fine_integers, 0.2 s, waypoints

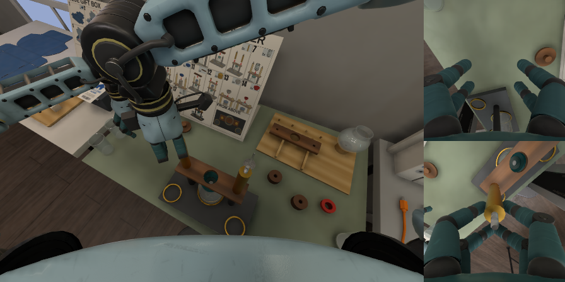R 304 88 1019, 0 0 -100, -95 -32 0, 18, tips 18 -17 130, 19 17 131, -19 5 126, -19 -4 126. L 464 240 891, 0 0 -100, 71 -71 0, 62, tips 19 39 131, 19 -39 131, -19 -39 131, -19 39 131. Base. Head 0 58. Camera 123 2 1335, 53 0 -85, 0 -100 0
30360,8829,101920,25451,-18340,-8,1759,1796,-1654,12995,1857,1725,13070,-1857,507,12602,-1857,-442,12625,46380,24039,89123,28986,12025,-5,6212,1908,3905,13137,1857,-3927,13081,-1857,-3912,13089,-1857,3926,13092,0,0,0,14,10117

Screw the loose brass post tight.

31560,8830,101920,17525,-26008,-28,290,1895,1345,11296,1857,-2564,10071,-1857,-2396,10400,-1857,2461,10418,46308,24018,89167,29053,11954,78,6233,1906,3900,13141,1857,-3950,13081,-1857,-3882,13088,-1857,3948,13094,-30,0,3,-9,10097
